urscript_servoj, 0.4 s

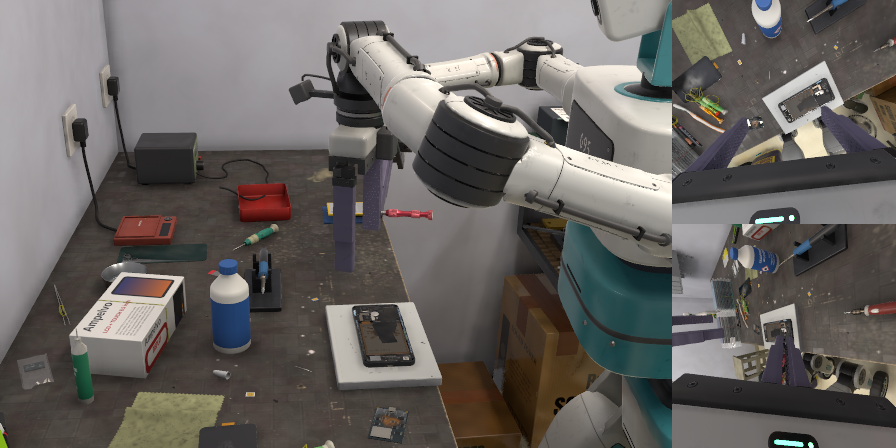R joints 91 84 -94 111 -45 60 27, 411 -233 142, 13 77 -63, -19 -60 -78, 5. L joints 110 15 -90 88 109 -96 -120, 436 19 200, -1 0 -100, -25 -97 0, 125. Torso joints 276. Base. Camera 432 973 646, 3 -91 -41, -100 -4 1
servoj([1.5926, 1.4737, -1.6478, 1.9368, -0.7807, 1.0522, 0.4717]) # right
rq_move(245) # right
servoj([1.9138, 0.2534, -1.5701, 1.5286, 1.9044, -1.6725, -2.1024]) # left
rq_move(6) # left
set_torso([0.276])
set_base([0.000, 0.000, 0.0000])

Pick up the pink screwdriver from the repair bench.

servoj([1.4307, 1.4570, -1.7220, 1.9814, -0.3528, 0.8453, 0.6967]) # right
rq_move(255) # right
servoj([1.9200, -0.0033, -1.5819, 1.2269, 1.9041, -1.6747, -2.0568]) # left
rq_move(155) # left
set_base([0.000, 0.000, -0.0004])
